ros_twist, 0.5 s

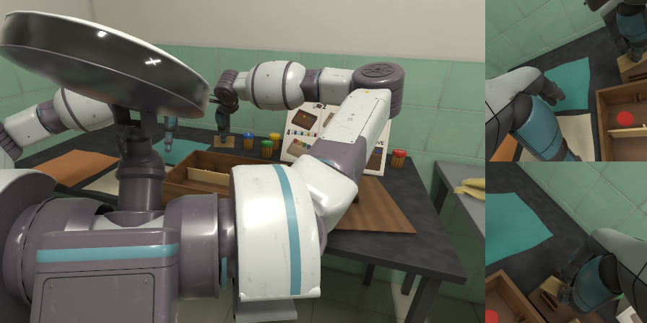R 848 -149 919, 1 -1 -100, 100 -4 1, 0, tips 22 48 152, 31 66 154, 6 67 154. L 758 39 947, 0 0 -100, -100 0 0, 119, tips 22 14 152, 30 -130 154, 6 -130 154. Base. Camera -237 -115 1334, 90 -9 -43, -9 -100 3

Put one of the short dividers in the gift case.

right_twist: {linear: {x: -0.041, y: 0.026, z: 0.010}, angular: {x: 0.00, y: 0.01, z: 0.67}}
right_gripper: {position: 0.000}
right_thumb: {thumb_x: 0.000, thumb_y: 0.000, thumb_z: 0.000}
right_index: {index_x: 0.000, index_y: 0.000, index_z: 0.000}
right_middle: {middle_x: 0.000, middle_y: 0.000, middle_z: 0.000}
left_twist: {linear: {x: 0.000, y: 0.000, z: 0.000}, angular: {x: 0.00, y: 0.00, z: 0.00}}
left_gripper: {position: 0.119}
left_thumb: {thumb_x: 0.000, thumb_y: 0.000, thumb_z: 0.000}
left_index: {index_x: 0.000, index_y: 0.000, index_z: 0.000}
left_middle: {middle_x: 0.000, middle_y: 0.000, middle_z: 0.000}
cmd_vel: {linear: {x: 0.000, y: 0.000}, angular: {z: 0.000}}
